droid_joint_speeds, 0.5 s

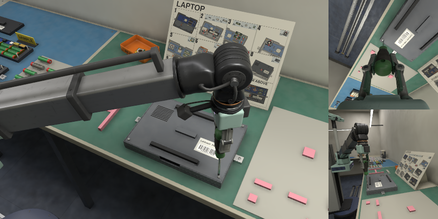R joints 65 103 184 184 0 -103 -12, 388 -732 208, 0 0 -100, 80 60 0, 31. Torso joints 577. Base. Camera -59 -847 820, 58 35 -74, 46 -88 -6

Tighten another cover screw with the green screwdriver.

[0.01, 0.00, 0.004, 0.004, 0.00, 0.00, -2.25, 0.78, 0.000, 0.000, 0.000, 0.000]
